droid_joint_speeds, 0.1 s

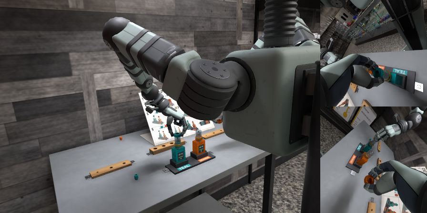R joints 143 32 3 124 -10 -15 -87, 411 -176 147, 0 0 -100, 32 95 0, 21, tips 13 21 104, 20 55 105, 6 56 105, -8 36 47. L joints 124 18 32 102 4 -47 -115, 406 61 143, -3 0 -100, 56 83 -2, 24, tips 13 -20 105, 20 -58 105, 6 -56 105, -8 -36 47. Torso joints 807. Base. Camera -240 497 451, 85 -48 -24, -50 -86 -7

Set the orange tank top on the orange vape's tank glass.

[-0.13, -0.41, 0.64, 0.19, 0.10, 0.60, 0.76, 0.92, 0.000, 0.000, 0.000, 0.000, 0.000, 0.000, 0.000, 0.000, 0.000, 0.000, 0.000, 0.000, 0.24, 0.06, 0.07, 0.09, 0.03, -0.14, 0.14, 0.65, 0.001, 0.026, 0.000, 0.000, -0.023, 0.000, 0.000, -0.013, 0.000, 0.000, 0.000, 0.000, 0.001, 0.000, 0.000, 0.00]
